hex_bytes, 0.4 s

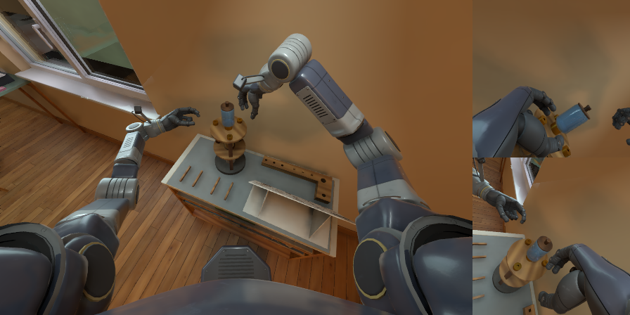R 43 357 448, 0 100 1, -46 -1 89, 40, tips 15 19 125, 24 74 125, 6 75 125, -10 40 66, -21 39 59. L -181 461 528, 98 0 -19, -19 0 -98, 44, tips 14 -17 124, 24 -76 125, 6 -76 126, -10 -41 66, -21 -39 59. Base. Head -1 55. Camera 840, 0 82 57, 100 0 0

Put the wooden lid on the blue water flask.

7E375D80D8008008009518008008008008008008008008008008008008008008007FE7FE7FB8008008008B5800800800800800800800800800800800800800800800800800800800800
